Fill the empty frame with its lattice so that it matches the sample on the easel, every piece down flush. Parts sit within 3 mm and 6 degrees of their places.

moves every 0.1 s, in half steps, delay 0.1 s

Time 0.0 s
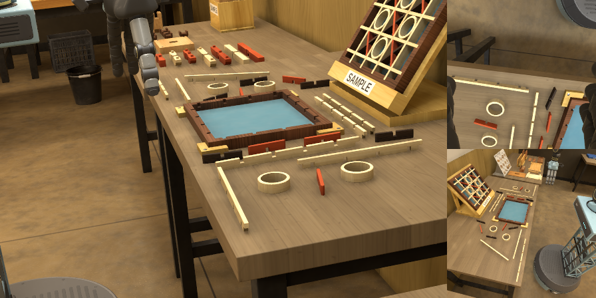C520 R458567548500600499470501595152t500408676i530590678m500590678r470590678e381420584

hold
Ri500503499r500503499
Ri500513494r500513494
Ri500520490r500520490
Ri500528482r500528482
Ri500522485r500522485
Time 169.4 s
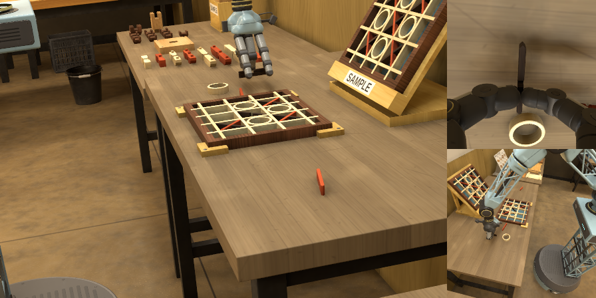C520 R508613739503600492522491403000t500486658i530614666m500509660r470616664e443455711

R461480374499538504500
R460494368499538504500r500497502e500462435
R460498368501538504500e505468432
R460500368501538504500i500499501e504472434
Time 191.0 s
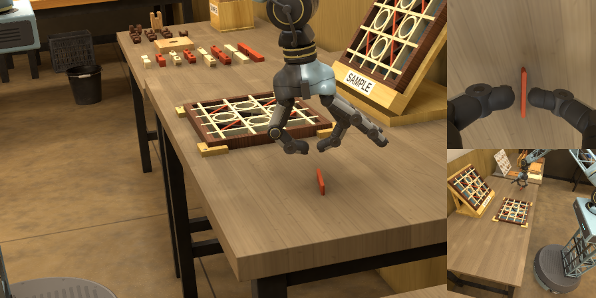C520 R535613548509600500600491496013t500480658i530623659m500517661r470624657e440477579

R505528497498498498500
hold
hold
hold
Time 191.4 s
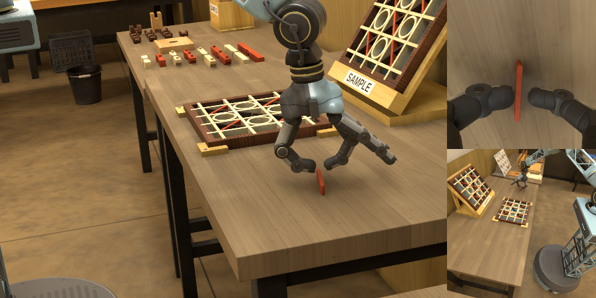C520 R537619544509600500600491498013t500480658i530623659m500517661r470624657e442483577

R500500502
hold
R500502500t500503500i500502498m500497500
R500512500t500505500m500494500
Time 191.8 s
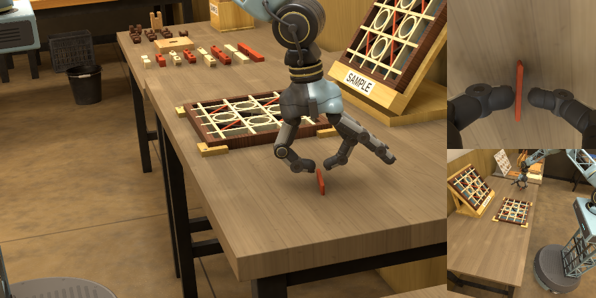C520 R536619544509600499600491498013t500480658i530623659m500517661r470624657e442483577

R500518502t500505500
R500514502t500504500m500494500
Rt500504500m500494500
Rt500504500
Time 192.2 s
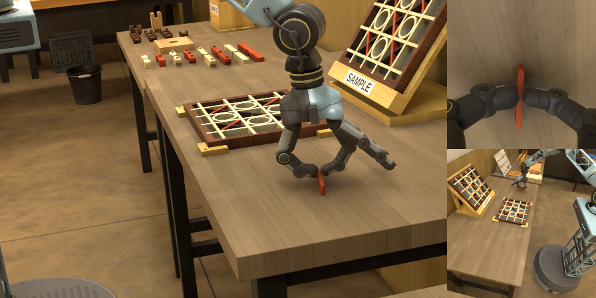C520 R537622545509600499600491498002t500485658i530622659m500511661r470624657e442485577

Rt500504500
Rt500500499i500502498m500497498r500500501
Rt500501498i500499501m500495496r500496504
Ri500497503r500493506
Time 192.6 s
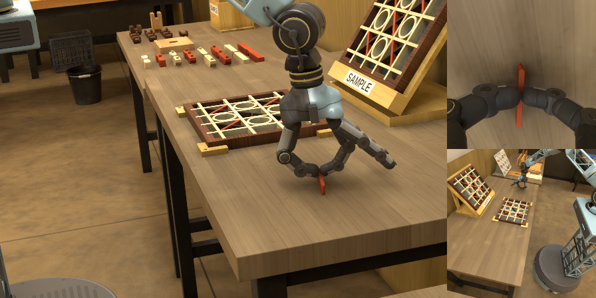C520 R536621545509600499600491498000t500486659i530622660m500509661r470625657e442485577

Rt500503498i500496503m500494497r500493506
R500492500i500496503m500495498r500493506
R500468500i500497503r500493505
R498444510500502500500i500495504r500495503
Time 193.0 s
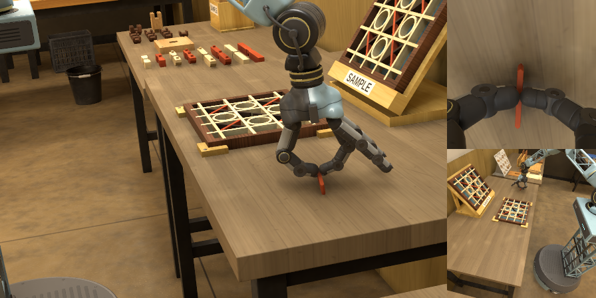C520 R537620545509600499600491498000t500486658i530617663m500508661r470617664e442485577

R488434544500508500500i500496503r500499501
R478444581502514500500i500499501r500497502
R474462607502516500500
R470480616504516501500r500499501e499432551
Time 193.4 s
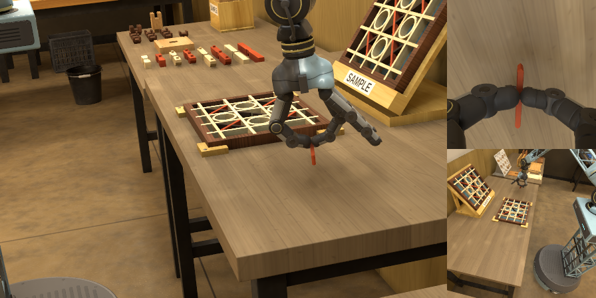C520 R534609556510599499599490491000t500486658i530612668m500508661r470612667e440471582

R469492620504516503500r500499500e502442553
R467498620504516501500e505448558
R469500620502516500500r500501499e508452565
R469500620502516500500r500498501
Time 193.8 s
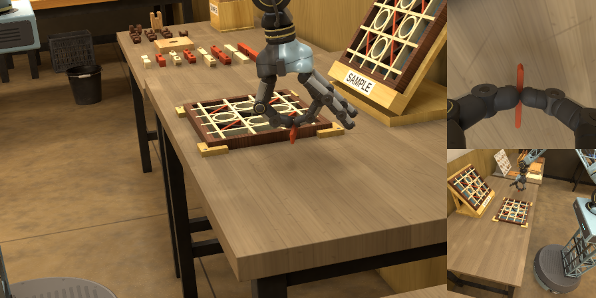C520 R527607580511599500597490479000t500486658i530614666m500508661r470610668e441458594

R469498618502516500500
R469498620504516501500
R469500620504516501500
R469500620502516500500
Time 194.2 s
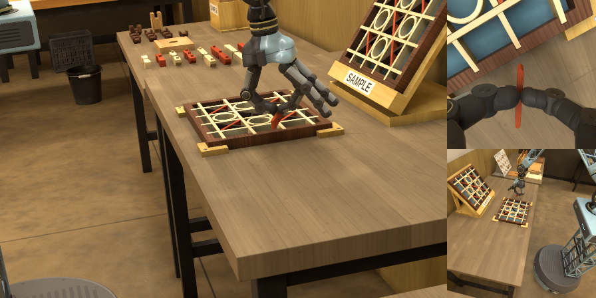C520 R521607606511599500594490468000t500486658i530614666m500508661r470608669e443449609

R467500620502516500500
R467500620502516500500
R469504618502516500500
R470508614502514500500
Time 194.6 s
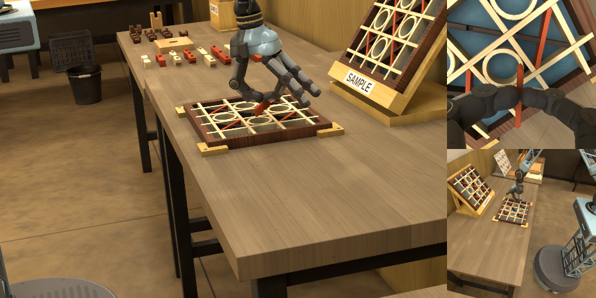C520 R515607630512599500589489457000t500486658i530614666m500508661r470608669e445442627

R474514603502512500500
R478518581502510500500
R486526550502508500500
R493528525
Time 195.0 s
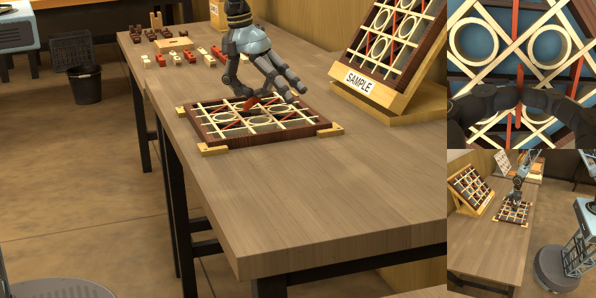C520 R510610650512599501585490449000t500486658i530614666m500508661r470608669e447440644

R499518508502502500500
hold
hold
hold
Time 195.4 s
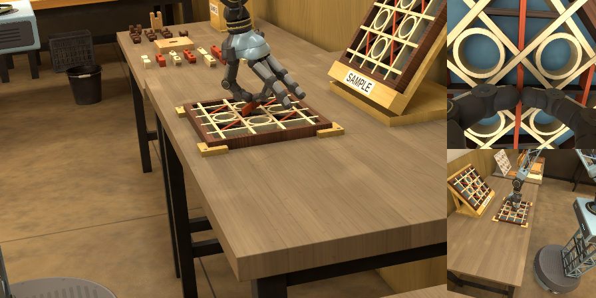C520 R510614652512599501585491447000t500486658i530614666m500508661r470608669e449443647

hold
R500502500
R502504500500502500500
R502506500
R500506500
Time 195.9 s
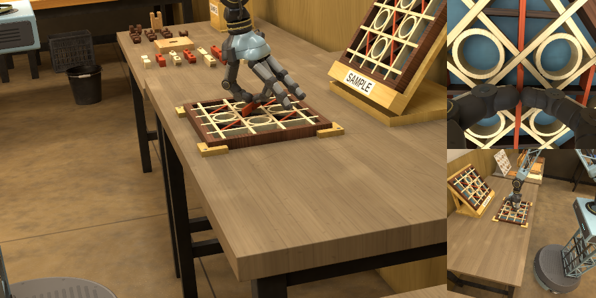C520 R510614652512599501584491447000t500486658i530614666m500508661r470608669e449443647

R496504497
R497504495
R498506498
R500508500
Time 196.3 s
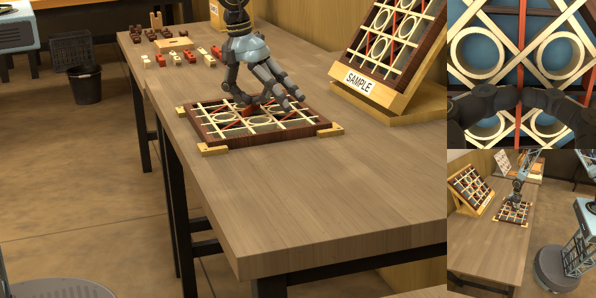C520 R510615652512599501584491447000t500486658i530614666m500508661r470608669e450444647

R502510500
R502510500498500500500
R502512500
R500512502498500502500
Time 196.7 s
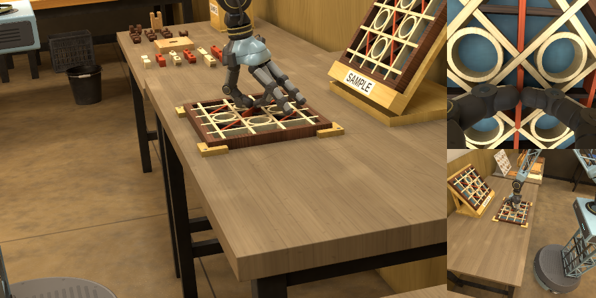C520 R510617652512599501584490447000t500486658i530614666m500508661r470608669e451445647

R500512500
R500510500
hold
hold
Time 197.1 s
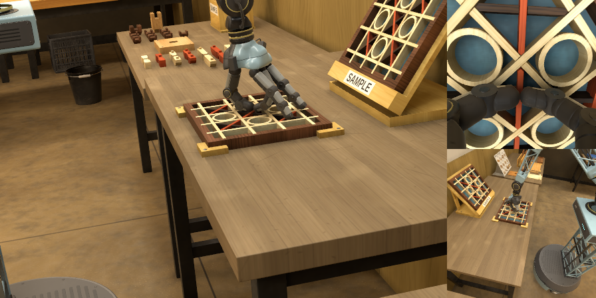C520 R510620652511599500584491447000t500486658i530614666m500509661r470608669e453447649

hold
hold
R500498500
Rt500501499m500498499
R500496500t500499500i500501500m500501500e499498494
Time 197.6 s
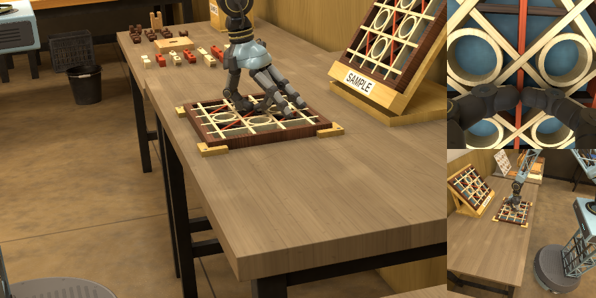C520 R510619652511599500584490447000t500486658i530614666m500509661r470608669e453447649

Ri500501500e499498494
R500496500t500499500
R500496500t500497500i500504497m500505500r500506496
R500482500t500494500i500506495m500508500r500511492
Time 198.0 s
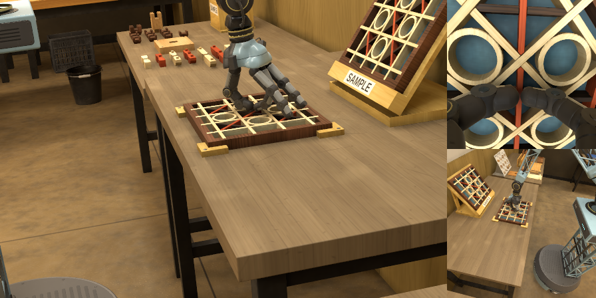C520 R510619652511599500584491447001t500485658i530615665m500509661r470608669e452447648

R498464502t500491499m500511499r500513491
R495432515t500489499i500505495m500511499r500511492
R489408535t500488501i500505496m500511499
R481410568i500505496m500509500r500503497
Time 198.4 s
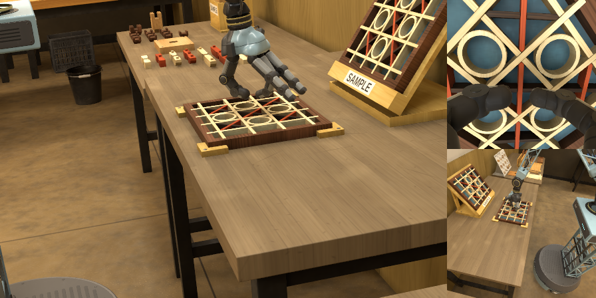C520 R509609654511599500584490447021t500476658i530619662m500521660r470622659e448441648

R472432596t500495501
R467462618t500498499i500504496r500502498
R466480624t500500499r500504496e475482577
R464492627
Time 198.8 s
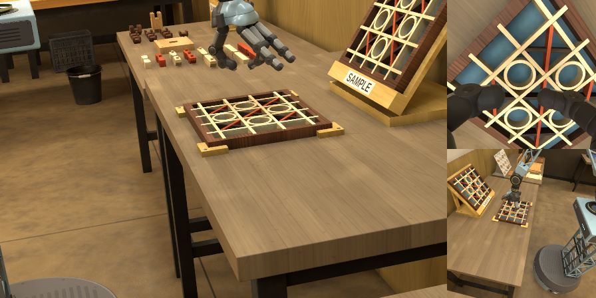C520 R504597674511599500584490447035t500470658i530623658m500528660r470622660e437430661

R464498625r500504496
R466502614r500504496
R474502597r500503497
R480500572
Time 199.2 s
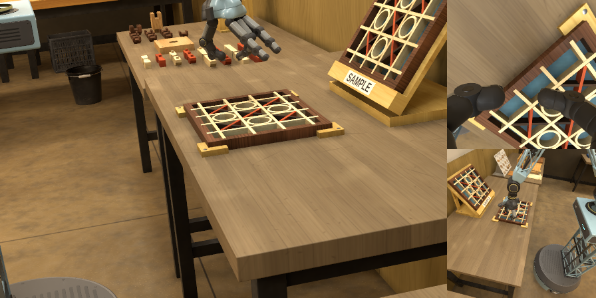C520 R497596699511599500584490447035t500470658i530624657m500528660r470622660e433429678

R485500548
R494500523
R499500508
Rr500503497
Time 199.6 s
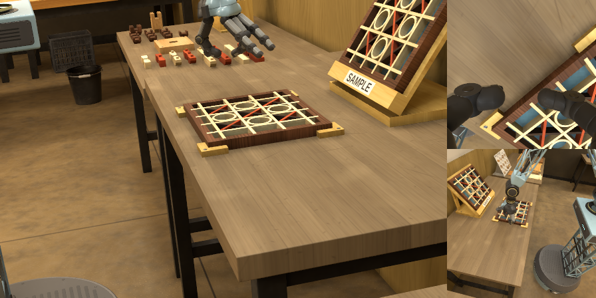C520 R494596708511599500584490447035t500470658i530624657m500528660r470621660e431429685

hold
hold
Rr500503497
hold
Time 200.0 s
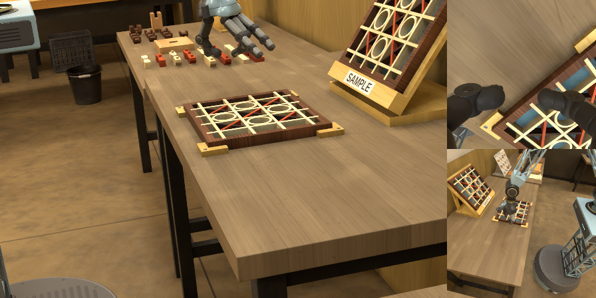C520 R494596708511599500584491447035t500470658i530624657m500528660r470620661e431429685

hold
Rr500503497
hold
Rr500503497
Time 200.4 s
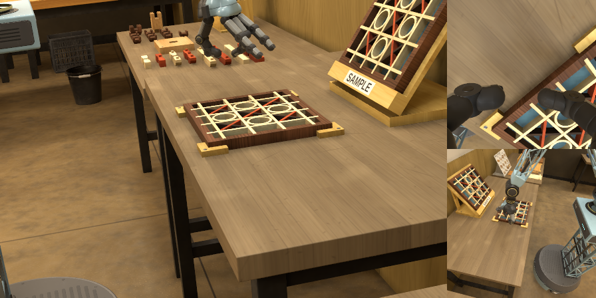C520 R495596708511599500584491447035t500470658i530624657m500528660r470619662e431429685

Rr500506494
done
